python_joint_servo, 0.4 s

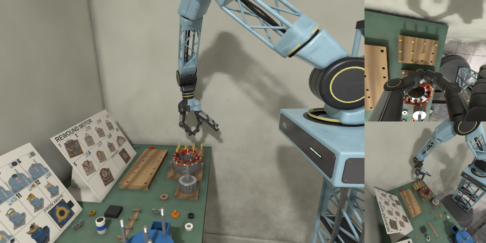R joints 12 46 -38 111 36 40 109, 501 -401 911, -9 0 -100, -100 0 9, 0, tips 0 -12 176, 30 125 157, 0 8 178, -30 124 157. Torso joints 563. Base. Camera 438 640 1292, 10 -95 -30, -99 -10 -4
arm.servo_j([0.204, 0.795, -0.655, 1.943, 0.636, 0.693, 1.894])
arm.gripper.move(0.000)
arm.move_thumb(0.000, -0.012, 0.176)
arm.move_index(0.030, 0.125, 0.157)
arm.move_middle(0.000, 0.008, 0.178)
arm.move_ring(-0.030, 0.124, 0.157)
torso.move(0.563)
base.move(0.000, 0.000, 0.000)

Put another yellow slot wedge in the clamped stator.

arm.servo_j([0.224, 0.818, -0.649, 1.922, 0.650, 0.696, 1.899])
arm.move_thumb(0.000, -0.014, 0.175)
arm.move_index(0.030, 0.122, 0.160)
arm.move_middle(0.000, 0.010, 0.177)
arm.move_ring(-0.030, 0.122, 0.160)
